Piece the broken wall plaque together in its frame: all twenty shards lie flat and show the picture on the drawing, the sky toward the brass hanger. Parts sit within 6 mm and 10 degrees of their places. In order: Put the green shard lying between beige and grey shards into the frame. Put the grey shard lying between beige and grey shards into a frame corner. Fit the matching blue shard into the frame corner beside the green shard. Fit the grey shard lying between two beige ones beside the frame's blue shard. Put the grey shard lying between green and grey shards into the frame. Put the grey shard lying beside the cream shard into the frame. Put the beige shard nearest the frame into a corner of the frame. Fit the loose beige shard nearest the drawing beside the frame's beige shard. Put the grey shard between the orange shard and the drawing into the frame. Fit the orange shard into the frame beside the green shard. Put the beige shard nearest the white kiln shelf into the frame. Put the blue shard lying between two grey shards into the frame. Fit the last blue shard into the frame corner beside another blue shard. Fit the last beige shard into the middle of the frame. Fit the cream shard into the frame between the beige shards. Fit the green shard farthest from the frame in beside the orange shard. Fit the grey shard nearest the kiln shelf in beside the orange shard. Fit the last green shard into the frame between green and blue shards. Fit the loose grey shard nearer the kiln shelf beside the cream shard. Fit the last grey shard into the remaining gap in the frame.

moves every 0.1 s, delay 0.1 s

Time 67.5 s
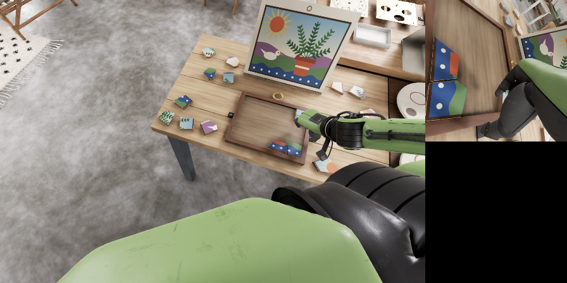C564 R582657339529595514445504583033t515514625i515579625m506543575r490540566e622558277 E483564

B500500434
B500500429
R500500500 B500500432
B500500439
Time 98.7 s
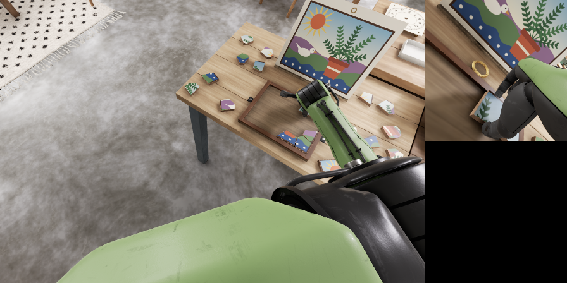C563 R592661367520598497555491583031t515515624i515576625m506545563r490543555e591611276 E483564

Rt501510499i501491499
Rt500503500i500497500
Rt500499500i500501500
Rt500498500i500502500
Rt500497500i500504500
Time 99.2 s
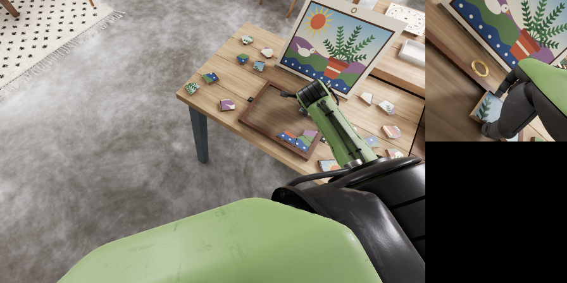C563 R593661367520598497555491583033t515513624i515577625m506545563r490543555e591611277 E483564

hold
Ri500503500
Ri500502500
Ri500502500
hold
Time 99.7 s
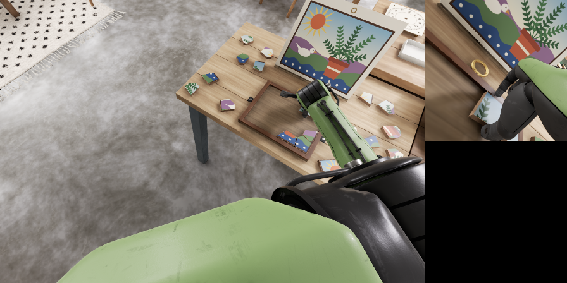C563 R593661367520598496555492583037t514511624i514581625m506545563r490543555e591611277 E483564

hold
Ri501501500
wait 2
R500501501
R501501502
hold
R501501502
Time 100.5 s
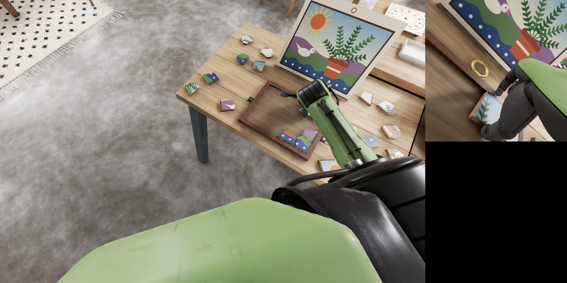C563 R593661368520598497555491583038t515510624i515581625m506545563r490543555e591611277 E483564

Rt500501500
R500501501i499500501
hold
hold
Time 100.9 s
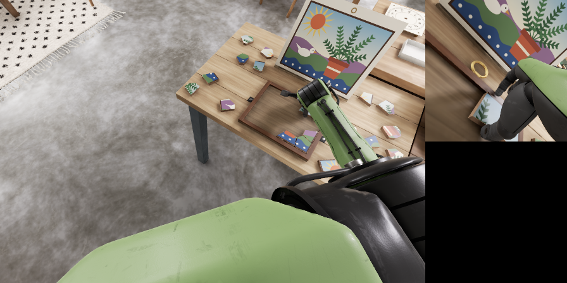C563 R593661368521598497555491583038t515510624i515581626m506545563r490543555e591611277 E483564

hold
R500495500
R501490499499501498500i500500499
R508489497496502496500
R515491495492504494500t500497500i500504500m500499504r500498504
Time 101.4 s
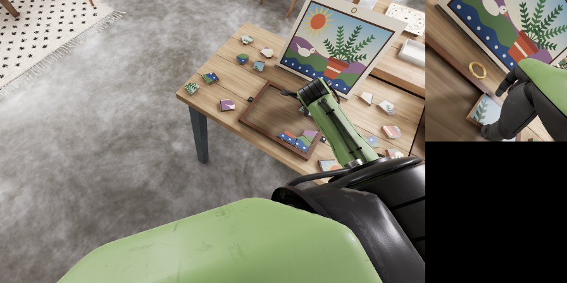C563 R593659368522598496555491583037t515511624i514581626m506545563r490543555e591610277 E483564

R516495494491504495500m500500506r500497506
R513499495493503496500m500500506r500498508
R508500496496502498500i501501500m500500506
Rm500499505r500500504
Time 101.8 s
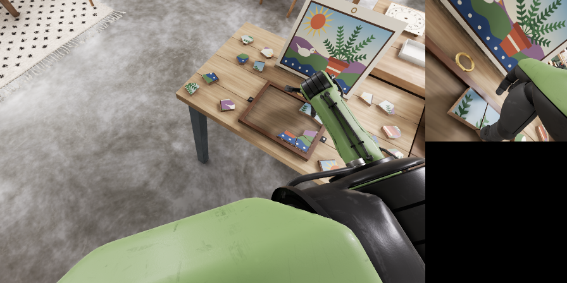C563 R600657365528595484559496581041t514508624i514585626m506545569r490540562e591609280 E483564

Rm500499504
Rr500500502
hold
R500500500 B508500504
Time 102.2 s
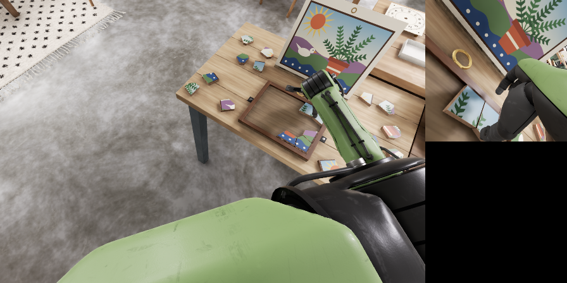C563 R600657365528594483559496580042t515508624i515585626m506544574r490540566e591609281 E483564

B521500512
B536501521
R498502505 B548501528
B557502533
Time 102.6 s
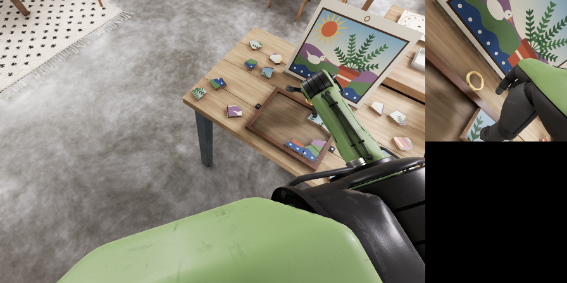C563 R600657365528595484559496580042t515508624i515585626m506544574r490541566e591609281 E483564

R499500501 B561502535
B562502536
B558502533
B550501529
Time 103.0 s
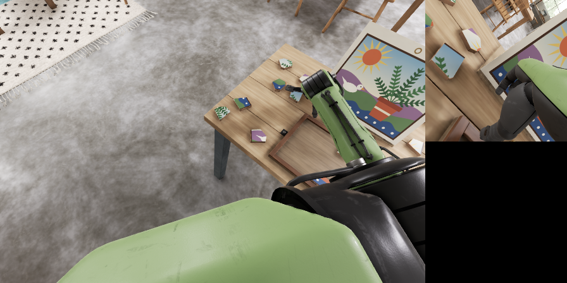C563 R600657365528594483559497580042t515508624i515585626m506544574r490541566e593609276 E483564

B539501522
B525500514
B510500507
R501499497
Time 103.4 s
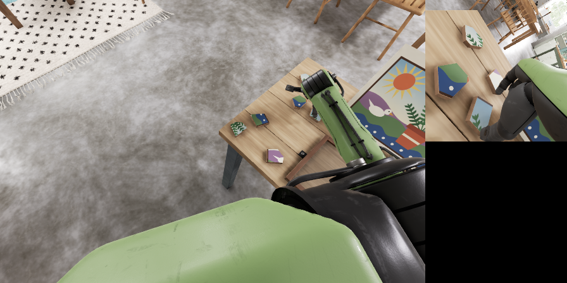C564 R600657364528594483559497580042t515508624i515585626m506544574r490541566e592609279 E483564

hold
hold
hold
hold
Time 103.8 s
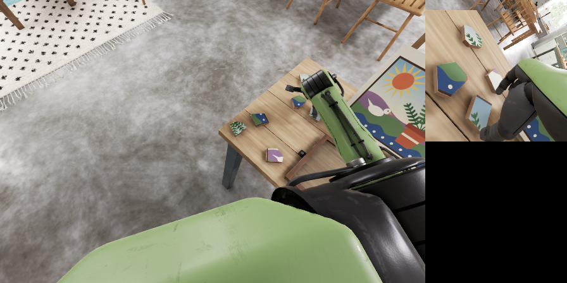C563 R600657365528594483559497580042t515508624i515585626m506544574r490541566e591609280 E483564

hold
hold
hold
hold
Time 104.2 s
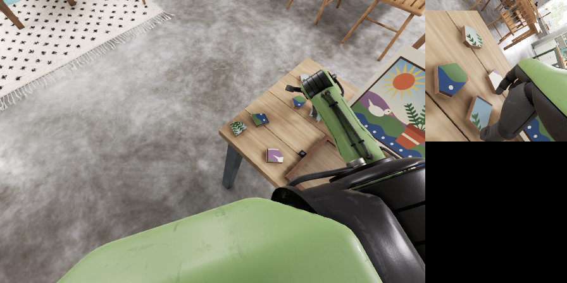C563 R600657365528594483559496580042t515508624i515585626m506544574r490541566e591609281 E483564

R500506499500499500500
R501511498500499501500
R501515498499499501500
R501515499499498501500t501503500i500497500
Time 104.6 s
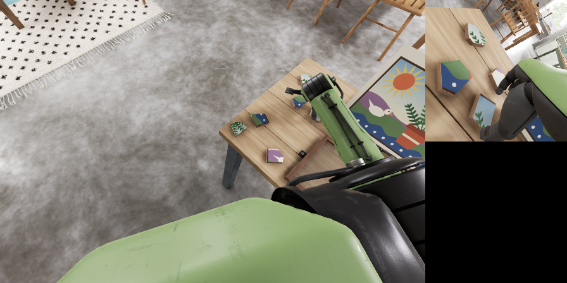C563 R600660364528595483559497581042t515508624i515585626m506544574r490541566e591609280 E483564

R500513500500498501500t501504500
R500510499500500501500t500504500i499496500
Rt500504500i500496500
R500502500t500504500i500496500
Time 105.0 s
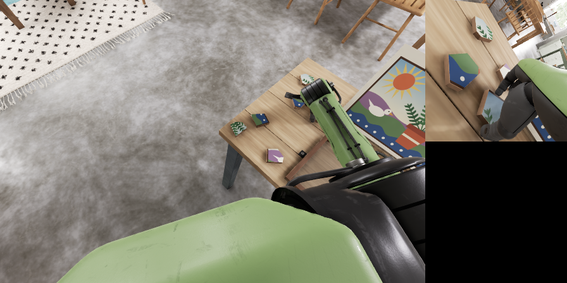C563 R600665364526595483558499582036t515511624i515581626m506544574r490541566e590611279 E483564

Ri500495500
Rt500499500i500495500
Rt500503500
Rt501508499i501493499m500500498r500500498
Rt501513498i501490498m500500497r500500497
Rm500500497
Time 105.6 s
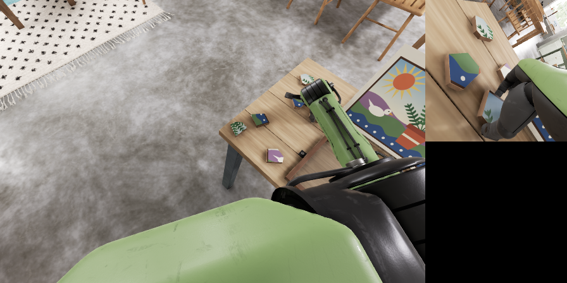C563 R600665364526595483558499582032t515513624i515577626m506544573r490541565e590611279 E483564

R500499500t501513499i501488498m500500497r500500497
R499493500m500500497r500500497
R500487498501500498500m500500497
R501486489501503498500m500500497r500500497
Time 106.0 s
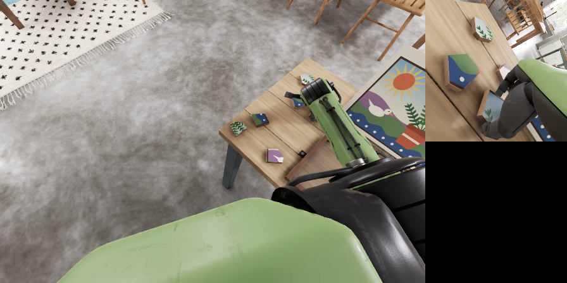C563 R600663364527595483558498582031t515515624i515578625m506544569r490541561e590611279 E483564

R502487477501506497500
R503486463502509497500m500500497r500501497
R504485454503512496500
R503489452503513497500
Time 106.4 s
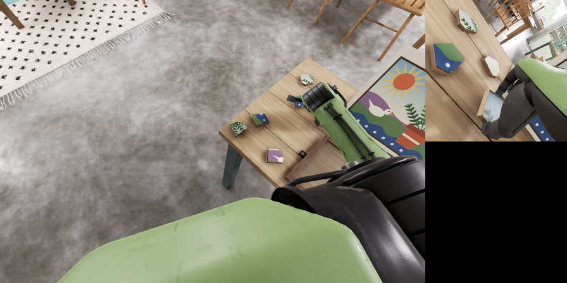C563 R602657350529594483567492574031t515515624i515578625m507544565r490541558e599606270 E483564

R503494457503512497500t500512498m500501498r500501498
R503499468502509498500
R503502479501507499500
R501502490
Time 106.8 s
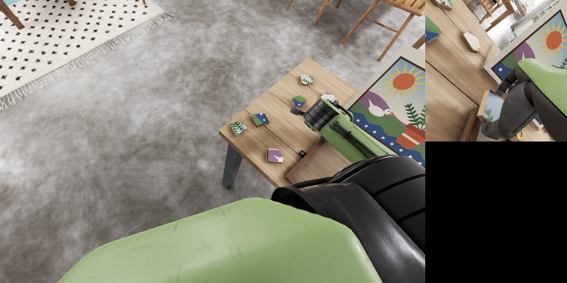C563 R603655337530594483575488565032t515515624i515578625m507545563r490542556e604601264 E483564

hold
R500500500500500500500
hold
hold
B499500499
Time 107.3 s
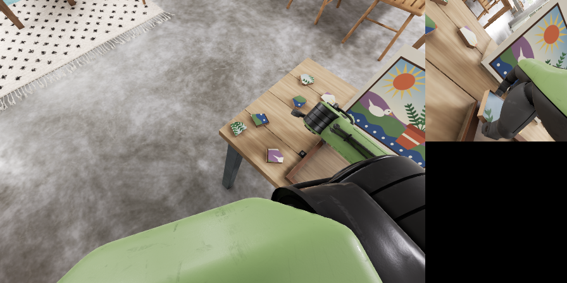C563 R603656335529594483577488563032t515515624i515578625m507545563r490542556e605600263 E483564

B491500489
B477501472
R501499496 B466501457
B464501456
